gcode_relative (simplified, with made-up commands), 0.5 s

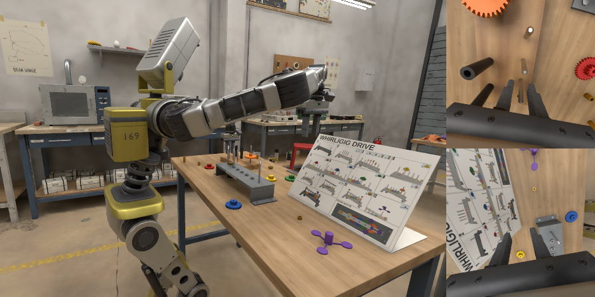R 500 -320 288, 0 0 -100, -99 14 0, 36. L 600 313 75, 0 0 -100, -99 16 0, 26. Base. Camera -225 -824 407, 55 81 -22, 83 -56 2

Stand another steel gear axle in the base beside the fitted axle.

T2 G91 G1 X0.2 Y-0.1 Z0.0 A0.2 B0.1 C0.0 S0.3
